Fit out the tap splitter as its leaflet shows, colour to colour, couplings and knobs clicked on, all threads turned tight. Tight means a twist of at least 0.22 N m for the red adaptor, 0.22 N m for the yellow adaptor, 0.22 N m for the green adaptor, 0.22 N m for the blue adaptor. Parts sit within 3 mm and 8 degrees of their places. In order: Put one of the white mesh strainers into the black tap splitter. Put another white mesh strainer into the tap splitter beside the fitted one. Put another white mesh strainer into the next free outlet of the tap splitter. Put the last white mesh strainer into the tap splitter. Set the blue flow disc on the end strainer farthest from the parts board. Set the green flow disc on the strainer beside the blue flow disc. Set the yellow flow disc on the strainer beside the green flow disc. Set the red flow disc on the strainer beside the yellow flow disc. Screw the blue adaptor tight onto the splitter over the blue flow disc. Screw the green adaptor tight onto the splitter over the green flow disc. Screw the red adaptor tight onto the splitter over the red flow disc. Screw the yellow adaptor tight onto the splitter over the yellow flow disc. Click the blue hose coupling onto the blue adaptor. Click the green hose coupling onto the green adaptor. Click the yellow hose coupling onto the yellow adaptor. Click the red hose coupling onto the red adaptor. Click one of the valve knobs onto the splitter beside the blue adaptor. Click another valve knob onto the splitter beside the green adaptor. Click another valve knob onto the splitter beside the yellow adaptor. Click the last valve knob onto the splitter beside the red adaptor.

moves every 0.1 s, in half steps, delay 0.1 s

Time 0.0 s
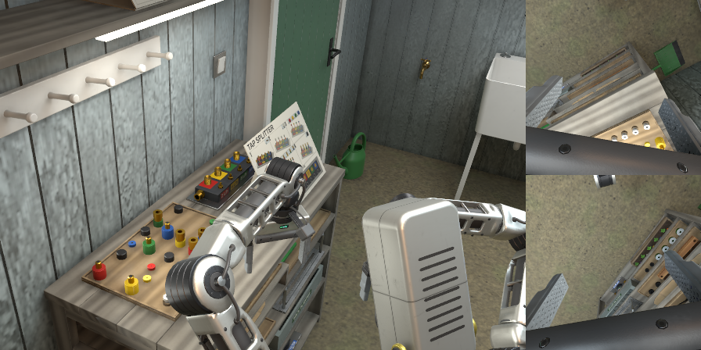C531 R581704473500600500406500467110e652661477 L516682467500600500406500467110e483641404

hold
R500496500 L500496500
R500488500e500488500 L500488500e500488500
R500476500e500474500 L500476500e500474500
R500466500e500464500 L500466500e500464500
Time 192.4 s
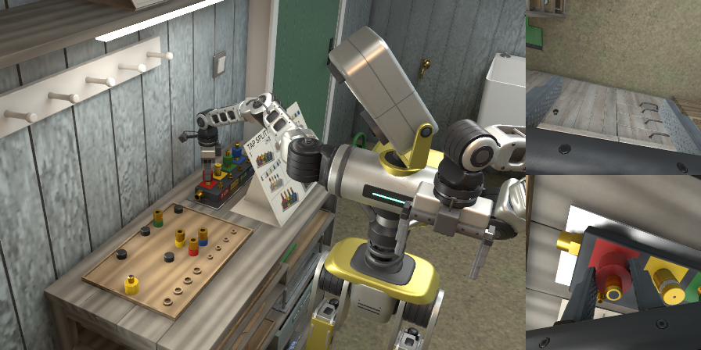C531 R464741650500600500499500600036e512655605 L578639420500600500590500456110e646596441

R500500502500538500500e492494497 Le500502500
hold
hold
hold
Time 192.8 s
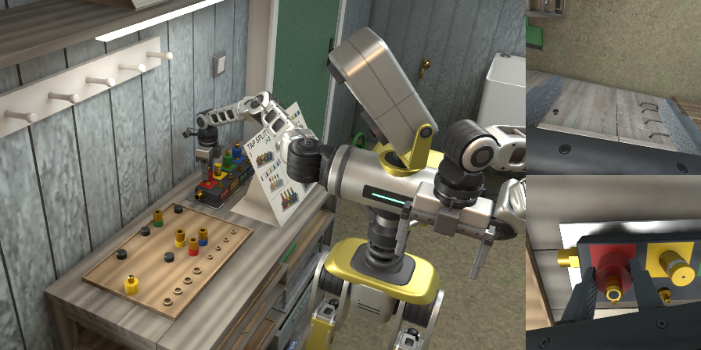C531 R464741650500600500526500597036e511654605 L578639420500600500590500456110e646597441

R500500502500500500510
hold
R500500500
hold
R500498500498476500500
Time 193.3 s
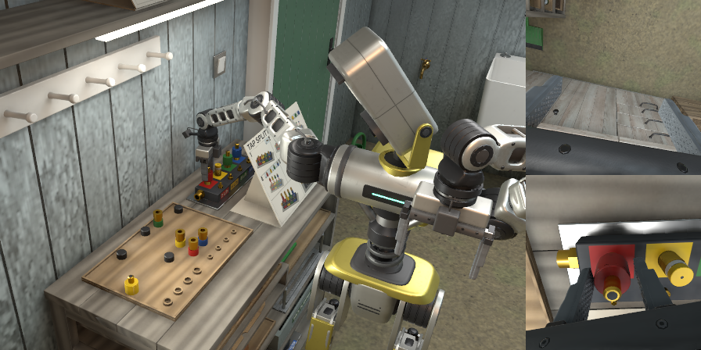C531 R464741651500600500526500597046e511654605 L578638421500600500590500456110e646597441

R502498500498434500500
R502500500500406500500
R500502498500398500500
R500500500500398500500
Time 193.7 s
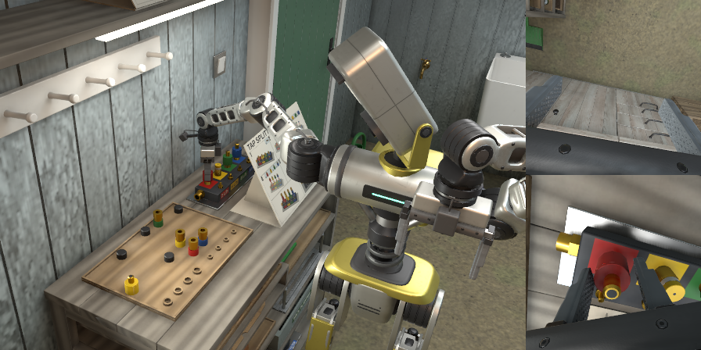C531 R465741651500600500484500599046e512656605 L578638421500600500590500456110e646597441

R500500500500398500500e504506503
R500500500500396500500
R500500500500396500500
R500500500500396500500
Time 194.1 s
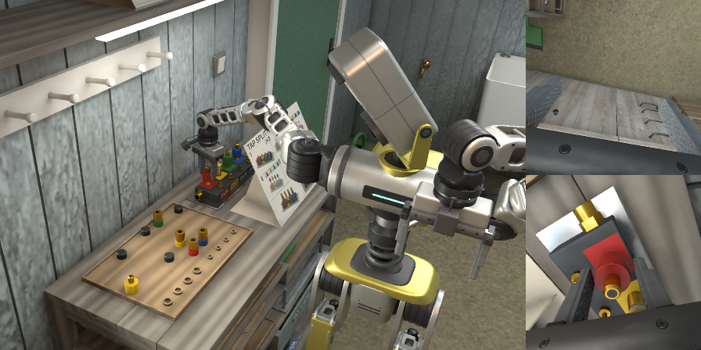C531 R464741651500600500426500567046e513657606 L578639421500600500590500456110e646597441

R500500500500398500500e502506502
R500500500500398500500
R500500500500396500500
R500502500500396500500
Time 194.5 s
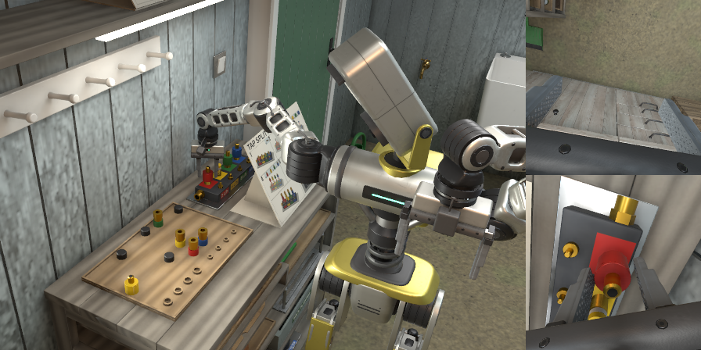C531 R464741651500600500401500485046e515659606 L578639421500600500590500456110e646597441

R500500500500398500500e500506502
R500500500500398500500
R500500500500396500500
R500500500500396500500
